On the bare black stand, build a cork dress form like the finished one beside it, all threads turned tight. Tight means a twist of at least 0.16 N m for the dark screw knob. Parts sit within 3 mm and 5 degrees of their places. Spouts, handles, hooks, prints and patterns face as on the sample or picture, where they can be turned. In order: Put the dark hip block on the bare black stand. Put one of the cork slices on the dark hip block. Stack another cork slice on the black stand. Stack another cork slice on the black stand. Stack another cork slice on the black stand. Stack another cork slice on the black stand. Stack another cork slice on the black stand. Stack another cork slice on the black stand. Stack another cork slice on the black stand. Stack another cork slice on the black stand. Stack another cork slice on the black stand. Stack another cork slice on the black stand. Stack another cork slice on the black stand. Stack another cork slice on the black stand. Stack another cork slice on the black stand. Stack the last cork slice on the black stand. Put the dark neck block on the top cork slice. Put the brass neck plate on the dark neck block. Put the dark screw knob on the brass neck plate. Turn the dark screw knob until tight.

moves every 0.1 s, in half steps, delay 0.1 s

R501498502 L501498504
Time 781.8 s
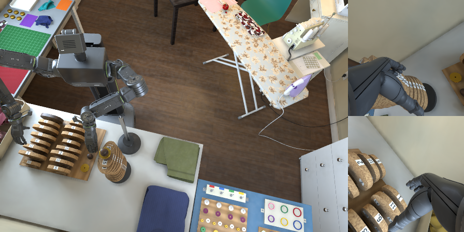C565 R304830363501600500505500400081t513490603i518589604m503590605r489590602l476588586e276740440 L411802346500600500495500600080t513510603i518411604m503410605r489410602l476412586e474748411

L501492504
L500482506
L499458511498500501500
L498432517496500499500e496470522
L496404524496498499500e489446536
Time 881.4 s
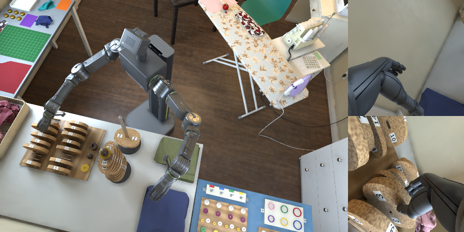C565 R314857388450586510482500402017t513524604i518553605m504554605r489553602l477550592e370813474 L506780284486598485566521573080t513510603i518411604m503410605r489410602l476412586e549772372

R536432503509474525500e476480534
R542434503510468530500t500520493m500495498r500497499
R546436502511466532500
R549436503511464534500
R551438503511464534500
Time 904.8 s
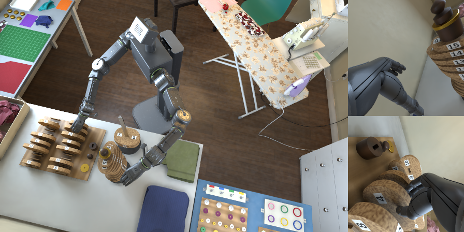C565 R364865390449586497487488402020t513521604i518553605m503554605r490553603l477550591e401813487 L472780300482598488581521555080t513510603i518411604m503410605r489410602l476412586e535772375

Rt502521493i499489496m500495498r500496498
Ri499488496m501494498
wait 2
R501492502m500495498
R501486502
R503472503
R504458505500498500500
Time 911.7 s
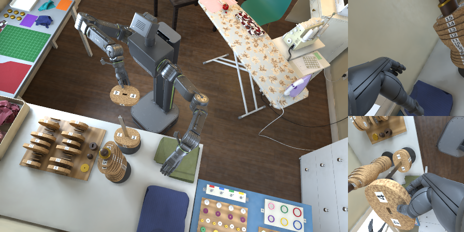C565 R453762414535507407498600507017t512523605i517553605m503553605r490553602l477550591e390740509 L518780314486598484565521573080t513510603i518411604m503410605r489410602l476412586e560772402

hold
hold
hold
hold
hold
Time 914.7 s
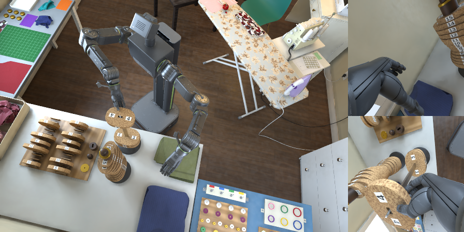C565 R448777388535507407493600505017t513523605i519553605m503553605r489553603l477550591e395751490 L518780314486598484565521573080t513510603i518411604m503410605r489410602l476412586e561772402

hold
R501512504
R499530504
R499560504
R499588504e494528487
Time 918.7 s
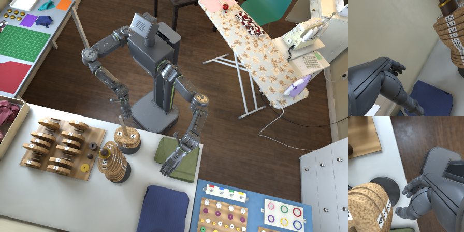C565 R448848409529550418478587545031t513518605i518561606m504561605r489562603l476563592e391783482 L518780314486598484565521573080t513510603i518411604m503410605r489410602l476412586e561772402

R491496505t500503500i500498500r500498500l500498500
R477494506t501509498i500495499m500498499
R451488511t500503500i500498500m500499500
R428482516t500498500m500499500
R402478521i500502500
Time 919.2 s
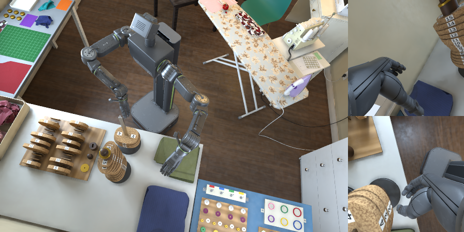C565 R445847409529550418478587545023t513523604i518557605m504560605r489560603l476561592e389782484 L518780314486598484565521573080t513510603i518411604m503410605r489410602l476412586e561772402

R385474525500502500500i500501500
R374472526
R372470527
R380472524500502500500e460484573
R394476523
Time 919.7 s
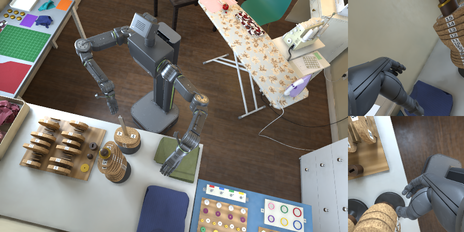C565 R423842413528550418479587545028t513519604i518559605m504560605r489560603l476561592e378780499 L518780314486598484565521573080t513510603i518411604m503410605r489410602l476412586e561772402

R418482518
R444486513
R467492509
hold
R495498504
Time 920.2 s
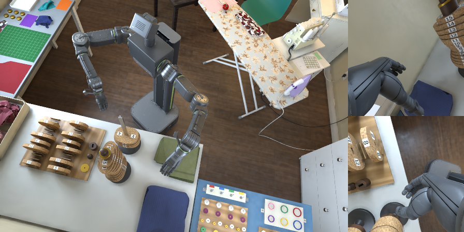C565 R407839416528550418479587545028t513519604i518559605m504560605r489560603l476561592e373778508 L518780314486598484565521573080t513510603i518411604m503410605r489410602l476412586e560772402

hold
hold
R499498502498500501500
R492496494495500504500
R478490481486500508500
R463480462476500517500
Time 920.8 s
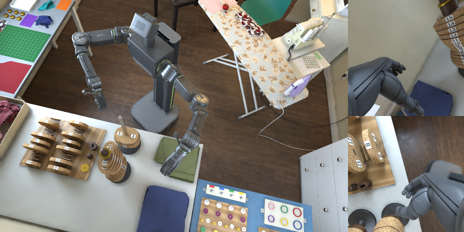C565 R405838416527549417478587544028t513519604i518559605m504560605r489560603l476561592e373778509 L518780314486598484565521573080t513510603i518411604m503410605r489410602l476412586e560772402

R445468444465498524500
R429454430453494534500e504496491
R418438419445490542500e503494495
R412420414437484550500e503494495
R415406415433476560500e503496495
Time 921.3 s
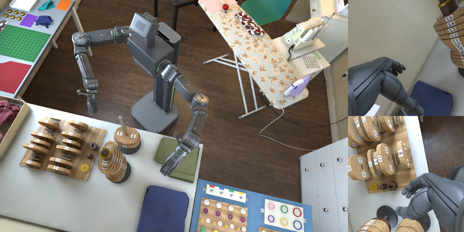C565 R393830402523530407460590519028t513519604i518559605m504560605r489560603l476561592e373778508 L518780314486598484565521573080t513510603i518411604m503410605r489410602l476412586e561772402

R421396424434466570500e503496495
R435396435438456577500e503496495
R451404449447448585500e504498491
R470422465457440593500e503500495
R481452482473434599500e504500491
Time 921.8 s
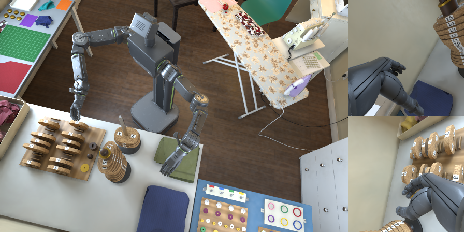C565 R379810387540505409424558470028t513519604i518559605m504560605r489560603l476561592e374777507 L518780314486598484565521573080t513510603i518411604m503410605r489410602l476412586e561772402

R485486498491432602500
R477522515510434605500
R461550531527438605500e503500489
R440572545541446603500e504498493
R417584560552456598500e504498493
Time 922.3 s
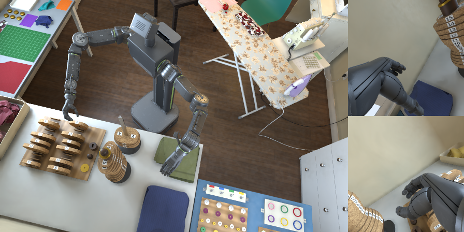C565 R374813389562548438429500429028t513519604i518559605m504560605r489560603l476561592e374776506 L518780314486598484565521573080t513510603i518411604m503410605r489410602l476412586e561772402

R393588573561468593500e504500491
R379580581563478586500e504500491
R370564585563488580500e505496488
R372548587559496571500e504496491
R381530582554502560500e506496490
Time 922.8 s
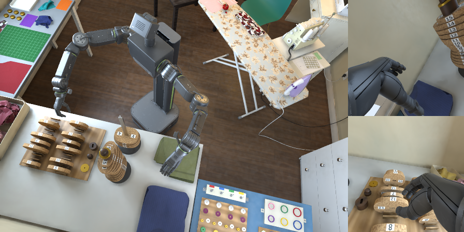C565 R353829404531591473444495417028t513519604i518559605m504560605r489560603l476561592e375775506 L518780314486598484565521573080t513510603i518411604m503410605r489410602l476412586e561772402

R399516571545504550500e505498488
R421506559535506538500e504500491
R445502542524504527500
R469500525
hold
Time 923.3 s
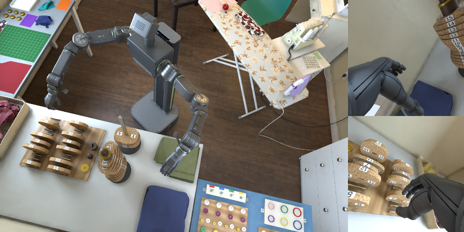C565 R334833416502600499443500418028t513519604i518559605m504560605r489560603l476561592e375774505 L518780314486598484565521573080t513510603i518411604m503410605r489410602l476412586e561772402

hold
R501498504501500502500
hold
hold
B501500501
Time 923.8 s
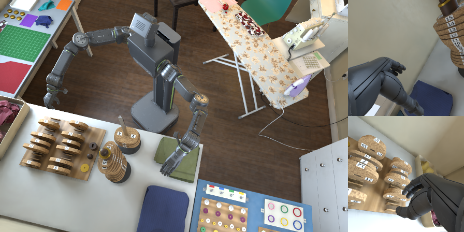C565 R333833417500600500443500418028t513519604i518559605m504560605r489560603l476561592e375774505 L518780314486598484565521573080t513510603i518411604m503410605r489410602l476412586e561772402

B507499507
B516497516
B526494527
B536492537
B544492545
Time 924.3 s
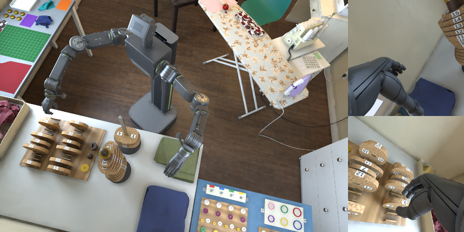C565 R333832404500600500447500415028t513519604i518559605m504560605r489560603l476561592e371775496 L523780312487598483561521577080t513510603i518411604m503410605r489410602l476412586e560772401

B549491550
B552491553
B554490555
B553491555
B550491552
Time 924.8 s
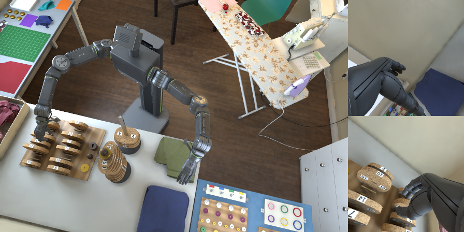C565 R335833359500600500464500407028t513519604i518559605m504560605r489560603l476561592e355774458 L539780304490598481545521587080t513510603i518411604m503410605r489410602l476412586e559772399

B546492546
B539492539
B530494531
B520496522
B510498511
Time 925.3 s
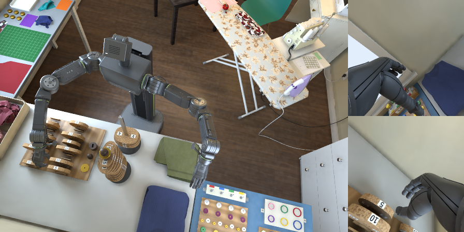C565 R342833324500600500478501402028t513519604i518559605m504560605r489560603l476561592e348774424 L552780299493598480532521592080t513510603i518411604m503410605r489410602l476412586e559772398

hold
hold
hold
hold
hold
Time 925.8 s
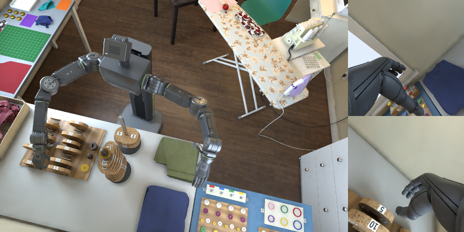C565 R344832323500600500480500402028t513519604i518559605m504560605r489560603l476561592e347774420 L554780301493598480531521593080t513510603i518411604m503410605r489410602l476412586e559772398

hold
hold
hold
R499508504
R499522502
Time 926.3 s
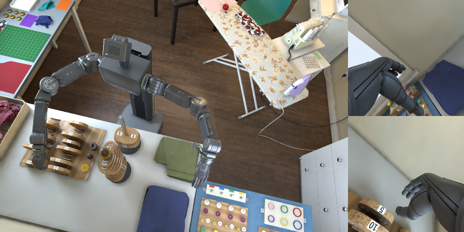C565 R343833322500600500480500402028t513519604i518559605m504560605r489560603l476561592e347774420 L554780300493598480531521593080t513510603i518411604m503410605r489410602l476412586e559772397

R501548502
R501572502
R501586502
R501592504500498500500
R501576504
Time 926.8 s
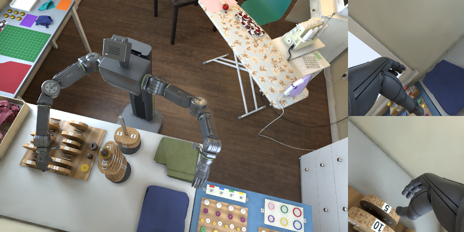C565 R344844322500600500479500402028t513519604i518559605m504560605r489560603l476561592e348779418 L554780300493598480531521593080t513510603i518411604m503410605r489410602l476412586e558772397

R501554504
R499530504
hold
hold
hold
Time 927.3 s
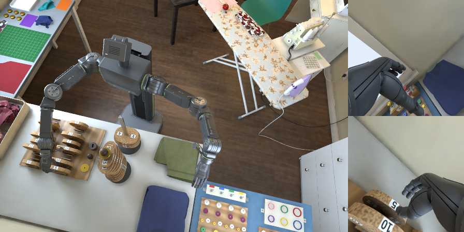C565 R344853322500600500480500402028t513519604i518559605m504560605r489560603l476561592e349786417 L554780300493598480531521593080t513510603i518411604m503410605r489410602l476412586e558772397

hold
R499516502499500498500
R499532502
R501550504
R501556502
R501554504
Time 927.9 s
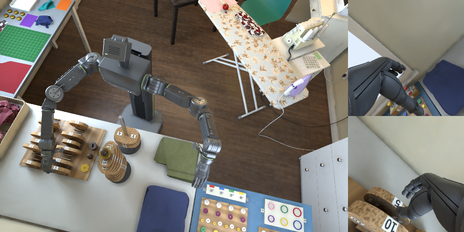C565 R344859322501600500480501402028t513519604i518559605m504560605r489560603l476561592e350789416 L554780300493598480531521593080t513510603i518411604m503410605r489410602l476412586e558772397

R499546504
R499534504
R499524504
hold
hold
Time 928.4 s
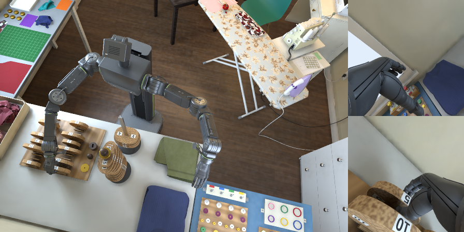C565 R344867322501600500480500402028t513519604i518559605m504560605r489560603l476561592e352795415 L554780300493598480531521593080t513510603i518411604m503410605r489410602l476412586e558772397

hold
Rt500503500i500497500m500498500r500496500l501497500
Rt500505500i500495500m500496500r500494500l501495500
Ri500495500m500496500r500494500l500495500
Rt500504500i500495500m500496500r500494499l500495500
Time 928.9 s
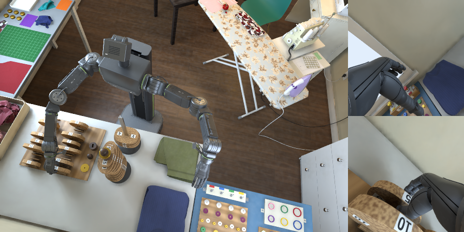C565 R344867322501600500480500402021t513522604i518556605m504557605r489555603l477557592e352796415 L554780300493598480531521593080t513510603i518411604m503410605r489410602l476412586e558772397

Rt500499500i500499500m500496500r500498499l500495500
Rm500496501l500495500
Rm500495500l500495500
Rt500508498i500496499m500500499l500498500
Rt501517496i500492498m500499498r501499500
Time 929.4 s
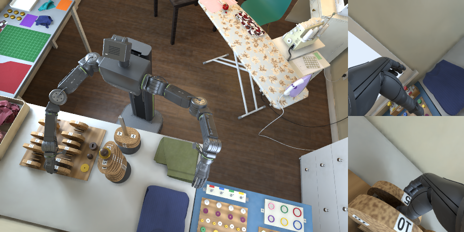C565 R344867322501600500480500402020t513520605i518553605m504552606r489553602l477551592e352796415 L554780300493598480531521593080t513510603i518411604m503410605r489410602l476412586e558772397

Rt502523493i499489497m500497498r501498500
Rt502522493m500495498l501498500
Ri499488496r500497499
Ri500488496l501497499
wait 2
R501494504
R501486504
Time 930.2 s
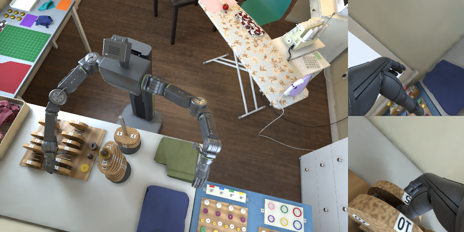C565 R344867322501600500481500402017t513523605i518552605m504553605r490553602l477551592e352796415 L554780300493598480531521593080t513510603i518411604m503410605r489410602l476412586e558772397

R499472504
R499458504499502498500
R497444505498508494500
R495432504497512488500
R489424505497520480500
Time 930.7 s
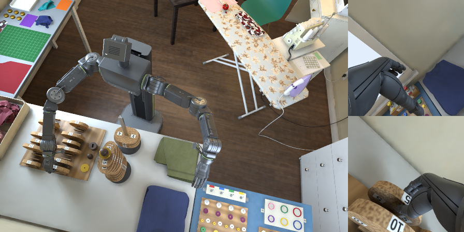C565 R344861322502600500479500402017t513523605i518552605m504553605r490552602l477551592e350792416 L554780300493598480531521593080t513510603i518411604m503410605r489410602l476412586e559772397

R487420506495526472500
R483418507494532469500e479462516
R484420509494536464500e481462515
R484420509494536464500
R486420510494536462500
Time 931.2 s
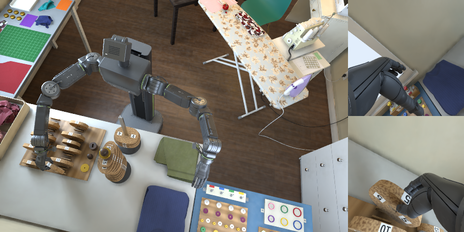C565 R341844322523597493458504409017t514523605i518553606m504553605r490552602l477550591e345782420 L554780300493598480531521593080t513510603i518411604m503410605r489410602l476412586e559772397

R488424516492536463500
R489430522494536462500
R491436529494538464500
R493440535494538464500
R497444540494536464500
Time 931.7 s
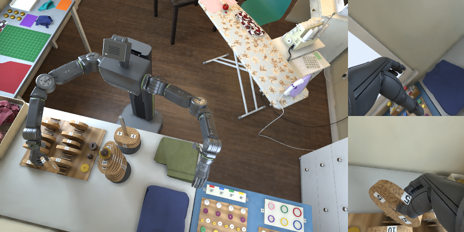C565 R340831325542589482440512421017t514523605i518553606m504553605r490552602l477550591e340777426 L554780300493598480531521593080t513510603i518411604m503410605r489410602l476412586e559772397

R499444542494536462500
R499446542494536462500
R499446542494536462500t500521493l500500501
R499448542492536463500
R501448541492536463500
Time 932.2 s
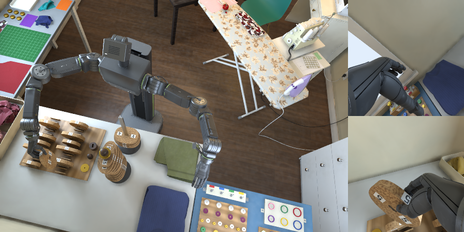C565 R340820332556575466427526437017t514523605i518553606m504553605r490552602l477551592e334770436 L554780300493598480531521593080t513510603i518411604m503410605r489410602l476412586e559772397

R501448541494536462500t500521493l500497499
R501446543494536462500
R501446543494536462500
R501448543494536464500e482490555
R503448541494536462500e481500551
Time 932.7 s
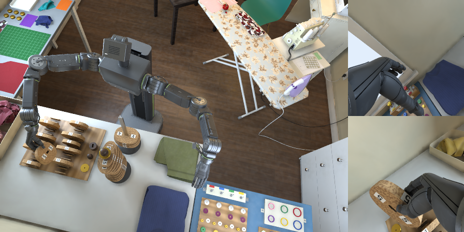C565 R340809339562558447422543455017t513523605i518553606m504552605r490552602l477549592e330764448 L554780300493598480531521593080t513510603i518411604m503410605r489410602l476412586e558772397

R501448541494536462500e481506551
R503446541494536462500
R503446541494536464500
R503446541492536465500
R505448542492536463500
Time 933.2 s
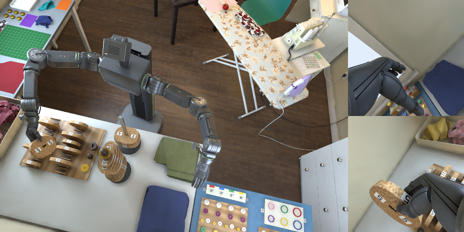C565 R341798346559540430426561472017t513523605i518553606m504552605r490552602l477549592e326764459 L554780300493598480531521593080t513510603i518411604m503410605r489410602l476412586e558772397

R505450542494536462500
R508450544494536462500t499521493m500496499l501499500
R508452544494536462500
R508454545494536462500
R510454545492536463500
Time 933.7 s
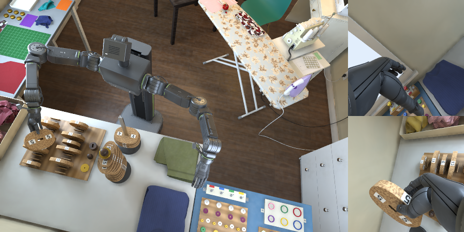C565 R342788353547523415438577487017t513523605i518553606m503552605r490552602l477550592e325763468 L554780300493598480531521593080t513510603i518411604m503410605r489410602l476412586e558772397

R510456545494536464500
R510454545492536465500
R512454544494536462500
R512454544494536462500e502494531
R512454544494536462500e504490528
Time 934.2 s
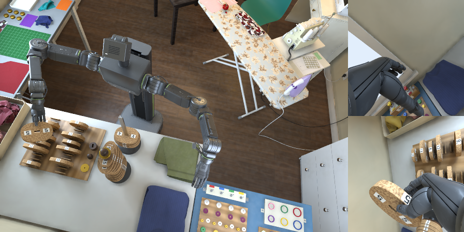C565 R343778362528509404457590496017t513523605i518553606m503552605r490552602l477550592e324763476 L554780300493598480531521593080t513510603i518411604m503410605r489410602l476412586e558772397

R512454544492538465500
R512454544492538465500
R512454544494536464500
R512454542494536462500
R511456541494534464500
